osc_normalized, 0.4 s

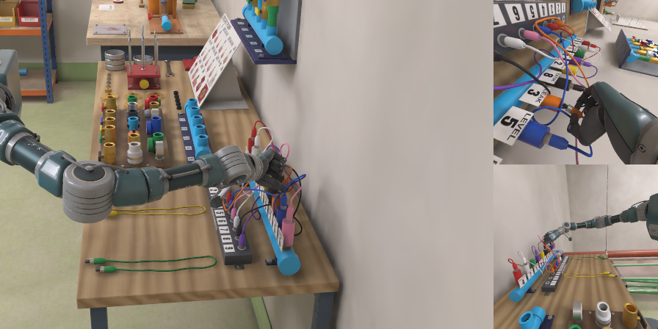R 759 -192 165, 86 0 -50, 1 100 1, 2, tips 19 34 106, 18 57 108, 6 45 63, -10 43 56, -22 42 51. Base. Camera 369 -1564 915, 18 88 -44, 98 -18 5

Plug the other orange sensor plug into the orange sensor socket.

[-0.015, -0.022, -0.007, 0.000, 0.000, 0.000, 1.00, 0.000, 0.000, 0.000, 0.000, 0.000, 0.000, 0.000, 0.000, 0.000, 0.000, 0.000, 0.000, 0.000, 0.000, 0.000, 0.000, 0.000, 0.000]
